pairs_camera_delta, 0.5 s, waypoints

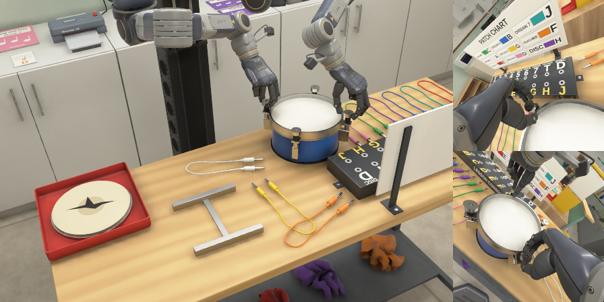R 119 -151 1406, 6 79 60, 57 47 -67, 19, tips 14 30 124, 24 64 125, 6 64 125, -10 42 56, -22 42 51. L 344 -111 1328, 5 80 60, -83 -30 47, 31, tips 15 -24 125, 23 -70 125, 6 -70 125, -10 -40 66, -21 -39 59. Base. Camera 866, -6 -80 -60

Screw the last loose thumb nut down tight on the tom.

R: position x=+2 y=+0 z=-1 rotation rx=+1.3 ry=+20.6 rz=+15.8 grip=-15 thumb thumb_x=+4 thumb_y=+16 thumb_z=-5 index index_x=-1 index_y=-7 index_z=-2 middle middle_x=+0 middle_y=-6 middle_z=-3 ring ring_x=+0 ring_y=+1 ring_z=-1 little little_x=+1 little_y=+0 little_z=+0 | L: position x=+1 y=+0 z=+0 rotation rx=-1.2 ry=-20.7 rz=-16.0 thumb thumb_x=+0 thumb_y=+0 thumb_z=+0 index index_x=+0 index_y=+0 index_z=+0 middle middle_x=+0 middle_y=+0 middle_z=+0 ring ring_x=+0 ring_y=+0 ring_z=+0 little little_x=+0 little_y=+0 little_z=+0 | base forward=+0 left=+0 turn_left=+0.0
